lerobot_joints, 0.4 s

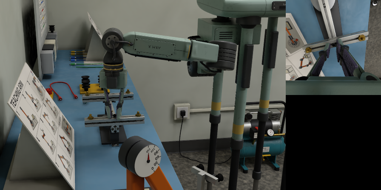R joints -88 107 81 92 72 98 97, 628 333 963, 0 0 -100, -97 23 0, 18. Torso joints 619. Base. Camera 740 1611 1452, -15 -94 -32, -99 16 1
{"j1.pos": -88.1, "j2.pos": 107.2, "j3.pos": 81.0, "j4.pos": 92.2, "j5.pos": 72.4, "j6.pos": 98.1, "j7.pos": 96.8, "grip.pos": 15, "t1.pos": 618.6, "forward.pos": 0.0, "left.pos": 0.0, "turn_left.pos": 0.0}

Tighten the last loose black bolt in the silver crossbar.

{"j1.pos": -90.1, "j2.pos": 112.1, "j3.pos": 84.8, "j4.pos": 93.8, "j5.pos": 67.7, "j6.pos": 93.1, "j7.pos": 42.3, "grip.pos": 15, "t1.pos": 618.6, "forward.pos": -0.1, "left.pos": 0.1, "turn_left.pos": 0.0}
